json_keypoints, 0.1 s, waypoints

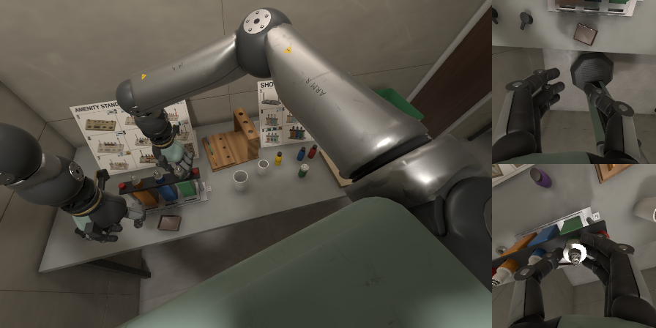R 554 21 178, -1 0 -100, -45 -89 1, 32, tips 0 -24 144, 23 19 146, 0 25 147, -23 20 146. L 387 175 251, 1 0 -100, -22 -98 0, 30, tips 0 25 145, 23 -30 147, 0 -22 147, -23 -30 146. Base. Head -26 55. Camera 121 -30 744, 51 -25 -82, -43 -90 0
{"right": {"points": [555.0, 21.4, 297.8, 565.9, 44.1, 177.6, 542.2, -2.3, 178.0], "thumb": [0.0, -24.4, 144.5], "index": [23.0, 19.1, 145.6], "middle": [0.0, 25.4, 146.9], "ring": [-23.0, 19.9, 146.0]}, "left": {"points": [386.6, 175.1, 371.0, 382.0, 151.2, 250.9, 392.9, 199.7, 251.1], "thumb": [0.0, 24.9, 144.7], "index": [23.0, -30.3, 146.6], "middle": [0.0, -22.4, 147.0], "ring": [-23.0, -30.2, 146.3]}, "base": [0.0, 0.0, 0.000], "head": [-0.446, 0.959]}

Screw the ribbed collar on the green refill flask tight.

{"right": {"points": [555.0, 21.8, 297.7, 567.1, 34.7, 177.6, 542.2, 7.4, 177.8], "thumb": [0.0, -19.5, 143.0], "index": [23.0, 18.7, 145.6], "middle": [0.0, 17.7, 145.0], "ring": [-23.0, 18.9, 145.7]}, "left": {"points": [386.9, 175.2, 370.9, 381.7, 151.8, 250.7, 393.2, 200.3, 251.1], "thumb": [0.0, 24.8, 143.9], "index": [23.0, -30.3, 146.5], "middle": [0.0, -23.0, 147.4], "ring": [-23.0, -30.3, 146.2]}, "base": [0.0, -0.1, 0.000], "head": [-0.438, 0.959]}
